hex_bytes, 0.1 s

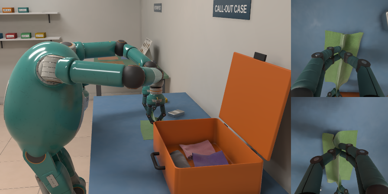R 46 544 1480, 0 100 0, -99 0 -14, 0, tips 0 -6 146, 12 5 147, -12 6 147. L 24 544 1666, 0 100 0, 99 0 15, 0, tips 0 9 146, 12 -4 146, -12 -3 147. Base. Camera 1419, 0 27 96, 100 1 0

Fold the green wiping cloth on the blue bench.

7FB81D7AD800800800FFF8008008008008008008008008007FB7E37B0800800800FFA800800800800800800800800800800800800
